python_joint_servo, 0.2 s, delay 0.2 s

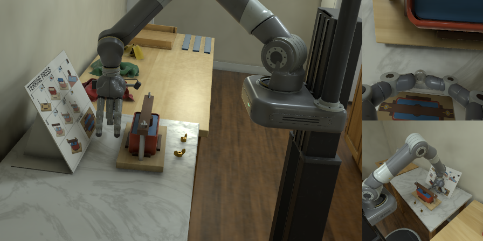R joints 35 51 32 98 -50 53 -88, 598 -113 898, -7 0 -100, 3 100 0, 13, tips 0 -23 158, 30 112 167, 0 14 160, -30 112 167. Torso joints 840. Base. Camera 499 1676 1654, -7 -92 -38, -99 4 11
arm.servo_j([0.614, 0.882, 0.552, 1.718, -0.871, 0.928, -1.529])
arm.gripper.move(0.013)
arm.move_thumb(0.000, -0.023, 0.158)
arm.move_index(0.030, 0.112, 0.167)
arm.move_middle(0.000, 0.014, 0.160)
arm.move_ring(-0.030, 0.112, 0.167)
torso.move(0.840)
base.move(0.000, 0.000, 0.000)

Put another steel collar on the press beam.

arm.servo_j([0.792, 0.630, 0.644, 1.912, -0.758, 0.976, -1.516])
arm.gripper.move(0.000)
arm.move_thumb(0.000, -0.019, 0.156)
arm.move_index(0.030, 0.102, 0.173)
arm.move_middle(0.000, 0.008, 0.157)
arm.move_ring(-0.030, 0.102, 0.173)
